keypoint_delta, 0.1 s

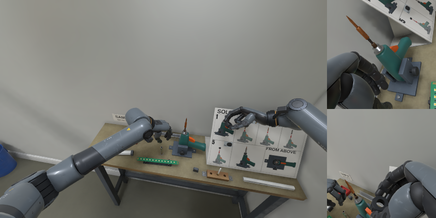R 286 444 445, -80 58 -15, -19 0 98, 23, tips 17 28 123, 25 67 124, 6 66 124, -14 43 56. L 1 576 471, 6 100 5, -83 8 -55, 22, tips 17 -28 123, 25 -66 125, 6 -66 125, -13 -40 66. Base. Camera 708, 0 63 78, 100 0 0

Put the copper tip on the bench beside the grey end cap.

R500500500497501515503501486t501515496i499493498m500491497r500500500 L520445506495500498505500499t500501501i500499499m500501500r500500501 B500500500
